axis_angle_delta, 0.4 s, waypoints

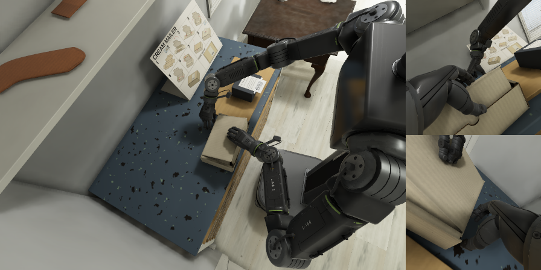R 538 -28 845, -7 4 -100, 12 99 3, 50, tips 12 8 105, 21 71 105, 5 70 106, -8 34 55, -18 33 50. L 392 26 900, 40 -38 -83, -84 22 -50, 58, tips 13 -7 105, 18 -78 106, 3 -78 105, -11 -77 102, -24 -75 91. Base. Camera 313 391 1759, 25 -34 -91, -94 -31 -14

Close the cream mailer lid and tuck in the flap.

right position: 1.0 -3.0 7.0; rotation: -0.22 -0.49 0.84 2.3; gripper: 4.9; thumb: 0.0 0.0 0.0; index: 0.0 0.0 0.0; middle: 0.0 -0.1 0.0; ring: 0.0 0.0 0.0; little: 0.0 0.0 -0.1
left position: -1.8 0.3 -2.4; gripper: 8.1; thumb: 0.0 2.0 -0.2; index: 0.0 -0.3 0.0; middle: 0.1 -0.5 -0.1; ring: 0.0 -0.8 -0.1; little: 0.0 -0.6 -0.2
base: 0.0 0.0 0.0
